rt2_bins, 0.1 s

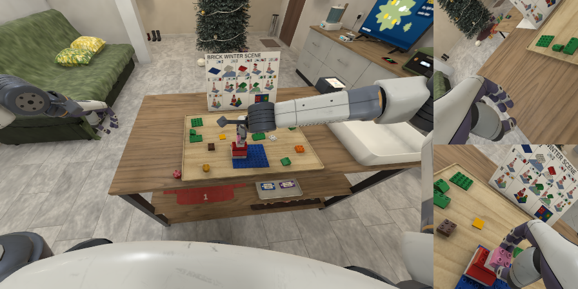R 525 -58 920, 1 0 -100, 99 11 1, 25, tips 14 26 124, 23 66 125, 7 67 125, -10 43 56, -22 42 51. L 468 429 991, 0 0 -100, -99 17 0, 16, tips 15 -31 124, 24 -62 126, 6 -62 125, -10 -40 66, -22 -39 60. Base. Head 5 51. Camera 124 7 1366, 62 6 -78, 9 -100 0

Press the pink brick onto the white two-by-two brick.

0 128 128 123 128 128 128 227 128 128 128 128 128 128 128 128 128 128 128 128 128 128 128 128 128 128 128 128 128 213 128 128 128 128 128 128 128 128 128 128 128 128 128 128 128 128 128 128 128 128
